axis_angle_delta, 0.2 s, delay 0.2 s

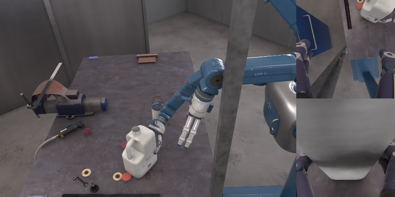R 757 -44 945, 54 73 -42, 81 -59 0, 108, tips 0 -63 146, 12 62 147, -12 62 147. L 573 225 1338, 34 0 -94, -21 -97 -8, 126, tips 0 75 145, 12 -74 147, -12 -74 147. Camera 637 849 1970, 7 -78 -62, -100 -3 -8

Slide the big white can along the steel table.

right position: 0.1 0.0 0.0; rotation: -0.08 -0.05 -1.00 0.2; gripper: 9.8; thumb: 0.0 -0.1 0.0; index: 0.0 0.1 0.0; middle: 0.0 0.1 0.0
left position: 0.0 0.0 0.0; rotation: 0.05 -1.00 0.04 0.1
